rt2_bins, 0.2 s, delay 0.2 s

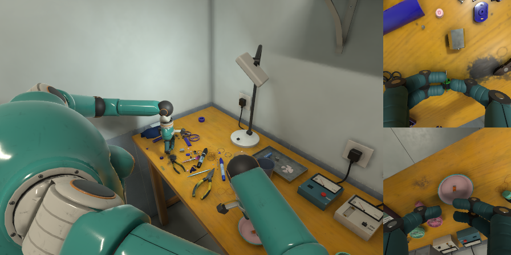R 423 -252 113, 26 -1 -97, 36 93 9, 16, tips 0 -17 129, 12 16 131, -12 16 131. L 456 311 -3, -2 1 -100, -63 -78 1, 5, tips 0 12 127, 12 -9 128, -12 -11 129. Camera 81 -499 690, 45 71 -54, 83 -56 -5

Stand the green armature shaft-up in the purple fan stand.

0 128 128 128 128 128 128 222 128 128 128 128 128 128 128 128 128 128 128 128 128 128 128 228 128 130 128 128 126 128 128 126 128
